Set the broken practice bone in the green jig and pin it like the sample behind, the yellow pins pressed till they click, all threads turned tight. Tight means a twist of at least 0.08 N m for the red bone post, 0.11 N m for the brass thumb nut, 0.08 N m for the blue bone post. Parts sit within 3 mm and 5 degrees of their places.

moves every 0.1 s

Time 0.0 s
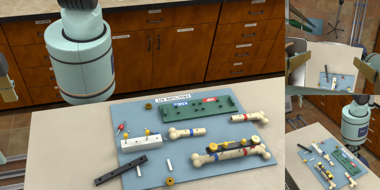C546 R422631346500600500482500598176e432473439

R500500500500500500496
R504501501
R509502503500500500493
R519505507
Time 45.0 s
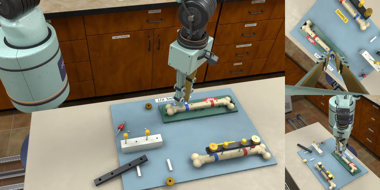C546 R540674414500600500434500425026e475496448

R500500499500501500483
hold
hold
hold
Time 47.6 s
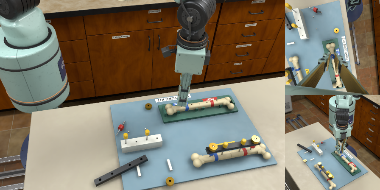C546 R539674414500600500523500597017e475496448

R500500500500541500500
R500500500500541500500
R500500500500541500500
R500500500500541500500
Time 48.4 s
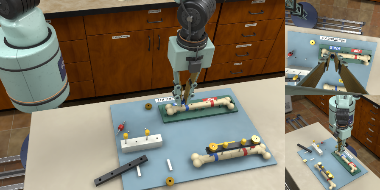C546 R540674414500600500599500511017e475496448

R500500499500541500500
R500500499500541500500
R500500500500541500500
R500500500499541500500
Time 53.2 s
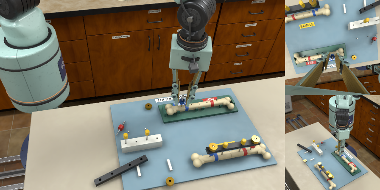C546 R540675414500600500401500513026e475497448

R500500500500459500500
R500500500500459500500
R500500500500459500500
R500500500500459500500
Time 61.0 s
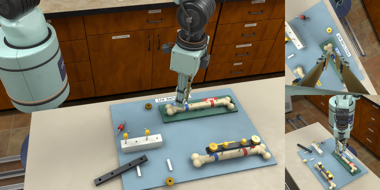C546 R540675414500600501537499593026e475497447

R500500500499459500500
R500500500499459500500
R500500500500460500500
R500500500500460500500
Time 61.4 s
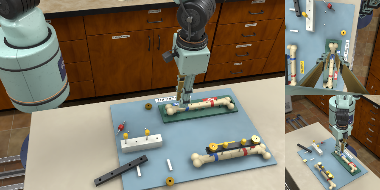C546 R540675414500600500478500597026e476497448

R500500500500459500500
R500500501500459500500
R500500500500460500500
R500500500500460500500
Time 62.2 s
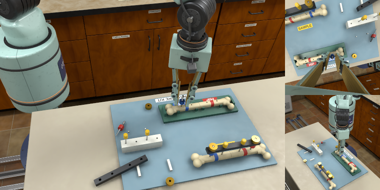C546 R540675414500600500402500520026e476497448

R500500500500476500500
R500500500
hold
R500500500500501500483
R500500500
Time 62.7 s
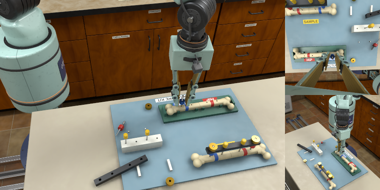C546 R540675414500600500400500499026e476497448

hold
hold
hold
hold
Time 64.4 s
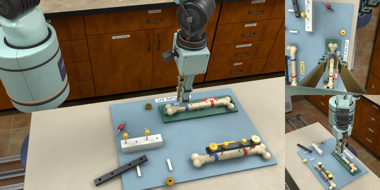C546 R540675414500600500494500600017e476497448

R500500500500540500500
R500500500500540500500
R500500500500540500500
R500500500500540500500
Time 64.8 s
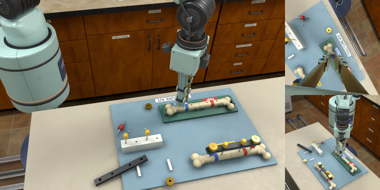C546 R540675414500600500552500585017e476497448

R500500500500536500500
R500500500500532500500
R500500499500530500500
R500500499500528500500
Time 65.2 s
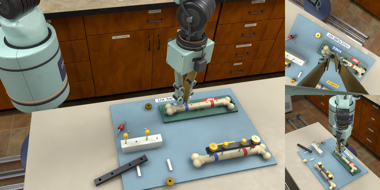C546 R540675414500600500583500556017e476497448

R500500499500522500500
R501500500500515500500
R500500500500497500500
hold
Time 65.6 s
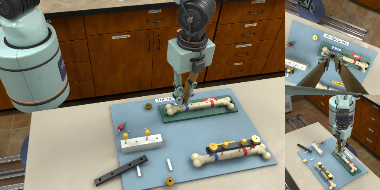C546 R540675414500600500591500540017e476497448

hold
hold
hold
R500500501500511500500
R499500501500523500500
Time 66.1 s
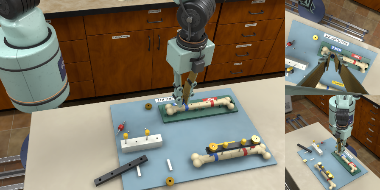C546 R540675414500600500593500538017e476497448

R500500500500528500500
R500500500500529500500
R500500500500529500500
R500500500500528500500
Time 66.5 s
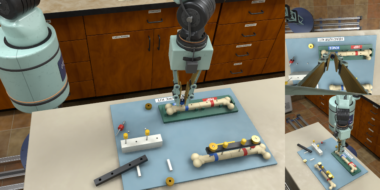C546 R539675414500600500600500497017e476497448

R500500500501528500500
R500500500501527500511
R499500500500518500500
hold
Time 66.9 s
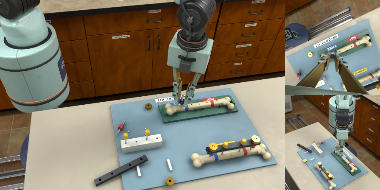C546 R540675414500600500593500464019e476497448

R500500500
R501500500500500500500
hold
R500500500
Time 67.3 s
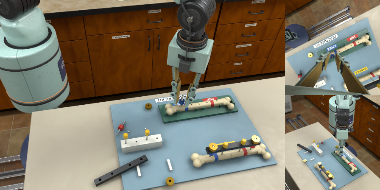C546 R539675414500600500592500461029e476497448

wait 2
R500495500
R500490500
R499481500500499500500
R498476499501497500500
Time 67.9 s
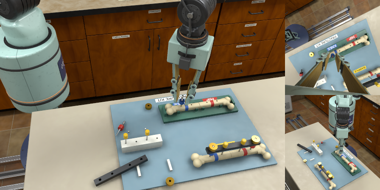C546 R539671414500600500592500462029e473494449

R493475496503490499500
R487481494505482499500
R483490492506476499500
R482496491507473500500
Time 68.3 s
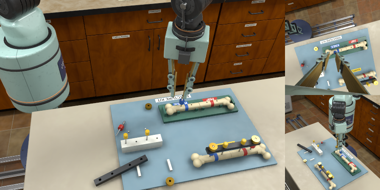C546 R535662412501600506599500485029e466490447

R481500490508471501500
R480501489509468502500
R478501489509465502500
R477501488509463504500
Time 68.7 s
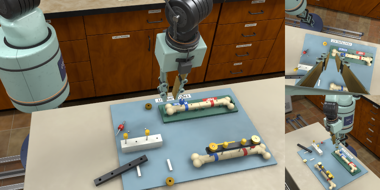C546 R526662408495598517595499532029e464492439

R475501488509461506500
R476501488508459507500
R476501489507459509500
R475501491505459510500
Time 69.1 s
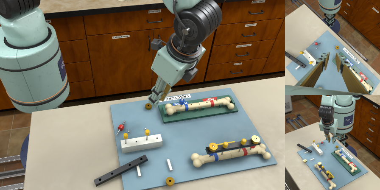C546 R515662403476595521561498579029e469498434

R476502491503459511500
R475501492502459512500
R475502492500458512500
R476505493498458512500
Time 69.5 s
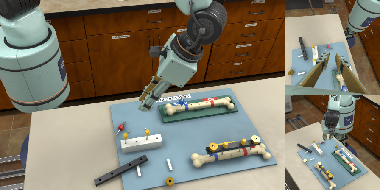C546 R505663399455589504505498600029e475501438

R477506495496458512500
R479512495495458511500
R480516496494459510500
R481517498493463508500
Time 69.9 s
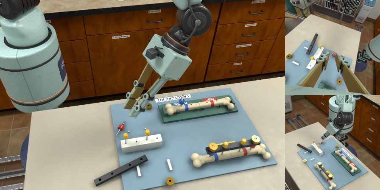C546 R496667397449582475454499589029e480500449

R484516499493468506500
R486516499494471505500
R487516499494474504500
R489516500495477503500
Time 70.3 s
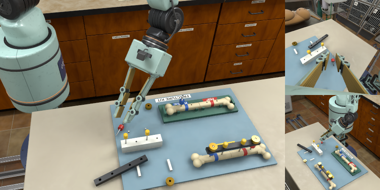C546 R488674396460574446419499559029e485501457

R492514501497484501500
R496510501498491501500
R498505501499496500500
hold
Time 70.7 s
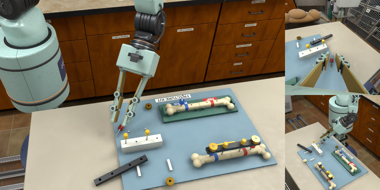C546 R486679396471570435408500540029e489504458

hold
hold
R501504500
R500508500500499500500
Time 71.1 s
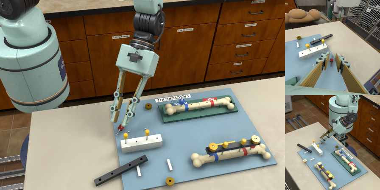C546 R485680396471571435409500540029e489504458

R500513499
R500515500
R500513500
R500509500
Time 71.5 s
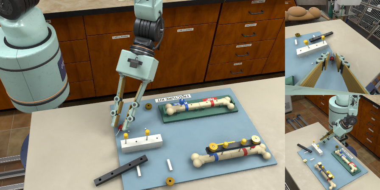C546 R485685396472570435408500540029e493509457

hold
R500501500501499500500
hold
R500500500500500500480
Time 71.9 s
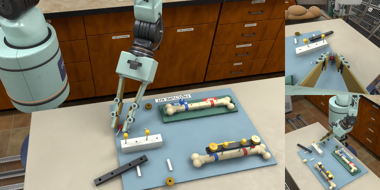C546 R485686396472571435408499539029e494510456

hold
hold
hold
hold
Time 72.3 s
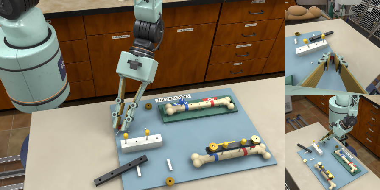C546 R485686396472570435408500539017e494510456

hold
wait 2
R500495500
R501490500501500500500
R505481501503500499500
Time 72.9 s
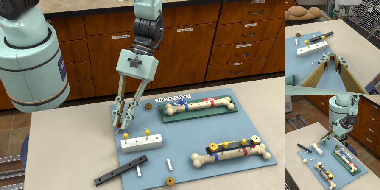C546 R486683396472571435408499539017e492508457

R510475502506501497500
R515470504511502496500
R521469504515502494500
R525470504516502493500
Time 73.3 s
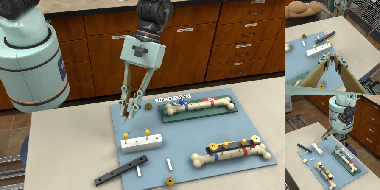C546 R493671397476582448409499541017e476493458

R527471505517502492500
R528475505517502492500
R529480505517502491500
R531486506516502491500
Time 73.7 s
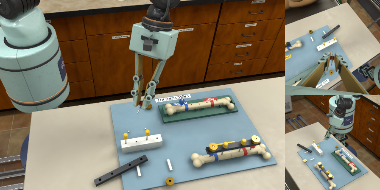C546 R505661400484594470410499544017e461484457

R534492508517502491500
R538497509518502490500
R540501509518503490500
R541502509518503489500
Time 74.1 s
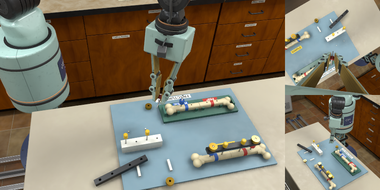C546 R519659403493599490412498547017e459485451

R541503510519502489500
R541503510519502488500
R541504511519502488500
R541504511519503488500
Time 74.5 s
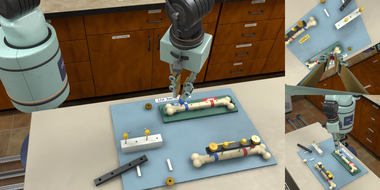C546 R538660408508598518413498549017e463491441

R542505511519503487500
R541507511519503487500
R540510511518503487500
R539514511518503487500
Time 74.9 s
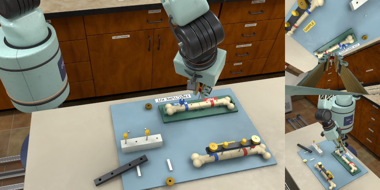C546 R555663413523588541414499552017e470501430

R539517511518503487500
R535518509517503488500
R528518508514503490500
R519516506510503492500
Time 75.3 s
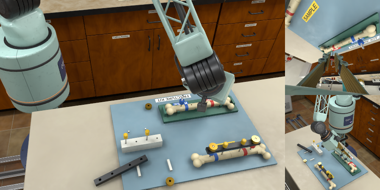C546 R569670416536574557416499554017e479516418

R511512504506502495500
R504507502
hold
hold
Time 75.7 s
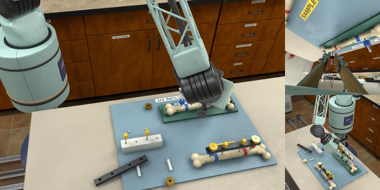C546 R571672417539571559416500555017e481521415

hold
hold
R500501500
R500502500
R500503500
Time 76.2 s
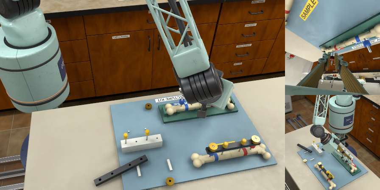C546 R571673417539571559416500555017e481521415

R500504500
R500504500
R500504500
R500504500
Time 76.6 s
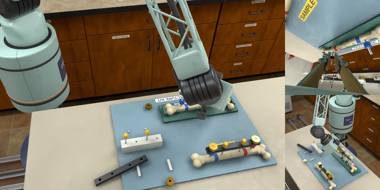C546 R571675417539571559416500555017e482522414

R500505500
R500505500
R500504500
R500503500
